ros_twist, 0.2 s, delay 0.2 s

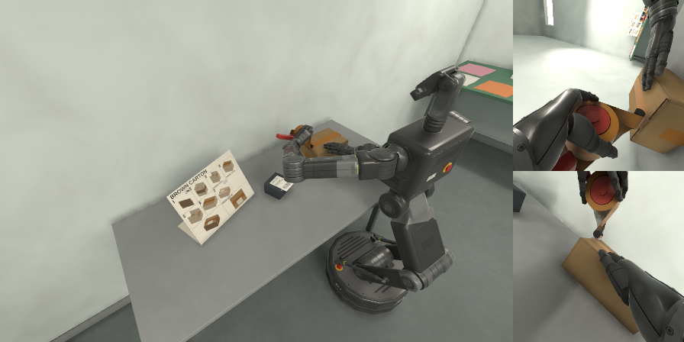R 444 -15 848, 40 16 -90, 85 29 44, 30, tips 55 104 74, 27 144 97, 4 153 101, -18 145 97, -41 125 83. L 556 153 1013, 67 -46 -59, 6 82 -57, 96, tips 18 7 125, 23 -106 124, 0 -110 124, -14 -109 121, -27 -103 102. Base. Camera -394 950 1876, 67 -32 -67, -50 -86 -8

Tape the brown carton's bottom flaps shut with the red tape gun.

right_twist: {linear: {x: 0.000, y: 0.000, z: 0.000}, angular: {x: 0.00, y: 0.00, z: 0.00}}
right_gripper: {position: 0.026}
right_thumb: {thumb_x: 0.000, thumb_y: 0.000, thumb_z: 0.000}
right_index: {index_x: 0.000, index_y: -0.005, index_z: 0.004}
right_middle: {middle_x: 0.000, middle_y: 0.000, middle_z: 0.000}
right_ring: {ring_x: 0.000, ring_y: 0.000, ring_z: 0.000}
right_little: {little_x: 0.000, little_y: 0.000, little_z: 0.000}
left_twist: {linear: {x: 0.005, y: 0.009, z: -0.017}, angular: {x: 0.00, y: 0.00, z: 0.00}}
left_gripper: {position: 0.085}
left_thumb: {thumb_x: 0.000, thumb_y: 0.000, thumb_z: 0.000}
left_index: {index_x: 0.000, index_y: 0.000, index_z: 0.000}
left_middle: {middle_x: 0.000, middle_y: 0.000, middle_z: 0.000}
left_ring: {ring_x: 0.004, ring_y: 0.007, ring_z: 0.001}
left_little: {little_x: 0.000, little_y: 0.000, little_z: 0.000}
cmd_vel: {linear: {x: 0.000, y: 0.000}, angular: {z: 0.00}}
